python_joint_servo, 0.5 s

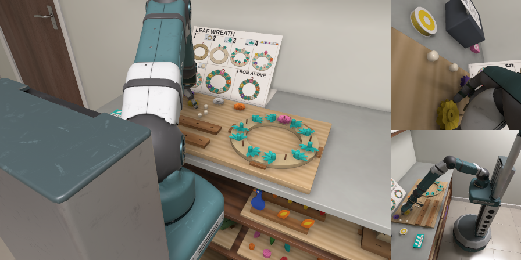R joints -29 58 80 1 -31, 676 332 36, 27 -20 -94, 60 80 0, 36, tips 15 11 125, 15 82 125, 6 44 74. Torso joints 642. Base. Camera -195 -259 595, 69 46 -56, 54 -84 -3
arm.servo_j([-0.500, 1.012, 1.390, 0.021, -0.537])
arm.gripper.move(0.036)
arm.move_thumb(0.015, 0.011, 0.125)
arm.move_index(0.015, 0.082, 0.125)
arm.move_middle(0.006, 0.044, 0.074)
torso.move(0.642)
base.move(0.000, 0.000, 0.000)

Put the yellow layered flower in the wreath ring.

arm.servo_j([-0.500, 1.014, 1.389, 0.020, -0.537])
arm.gripper.move(0.016)
arm.move_thumb(0.015, 0.017, 0.125)
arm.move_index(0.015, 0.073, 0.125)
